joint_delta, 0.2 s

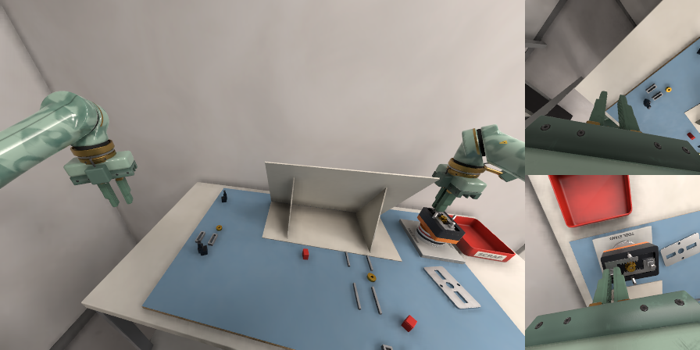R joints 104 63 -93 47 -127 113 56, 512 -617 131, -1 -1 -100, -94 33 0, 6. L joints 98 41 -68 76 139 -142 -77, 576 298 209, 0 0 -100, 25 -97 0, 20. Torso joints 288. Base. Head -8 31. Camera 176 -13 497, 85 -12 -52, -14 -99 0

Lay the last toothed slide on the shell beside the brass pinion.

R496499502497502497500494 B500500500
